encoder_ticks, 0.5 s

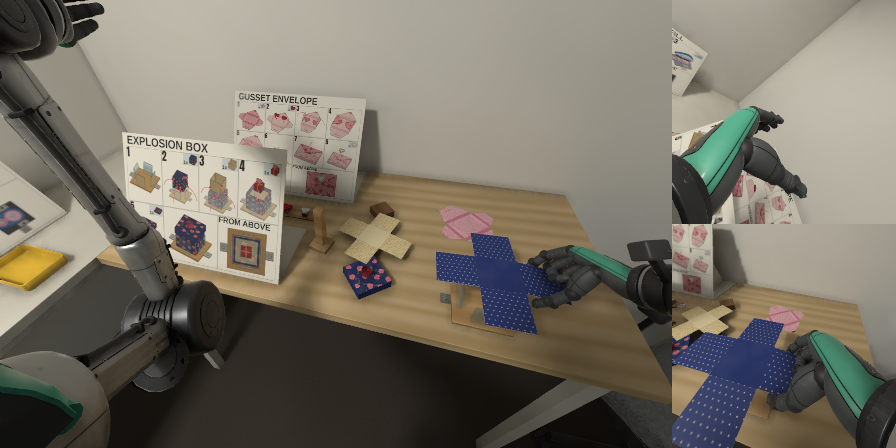R joints 24 70 -30 110 75 -39 38, 506 -239 101, 2 54 -84, 100 -2 1, 42, tips 15 8 124, 15 86 125, 6 43 73, -9 40 65, -22 40 58. L joints 47 10 21 133 -6 -85 85, 496 410 529, 99 -16 2, -16 -99 1, 96, tips 15 12 123, 21 -106 124, 4 -106 125, -13 -107 122, -28 -104 102. Torso joints 266. Base. Camera 128 23 526, 71 21 -67, 26 -97 -3
2321,2843,1705,3302,2897,1604,2484,42,15,8,124,15,86,125,6,43,73,-9,40,65,-22,40,58,2588,2163,2283,3565,1981,1086,3018,96,15,12,123,21,-106,124,4,-106,125,-13,-107,122,-28,-104,102,266,0,0,2048

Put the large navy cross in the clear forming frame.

2293,2825,1690,3294,2835,1642,2513,40,15,10,124,15,83,125,6,43,73,-9,40,65,-21,40,58,2588,2163,2283,3564,1981,1086,3018,96,15,12,123,21,-106,124,4,-106,125,-13,-107,122,-28,-104,102,266,0,0,2048
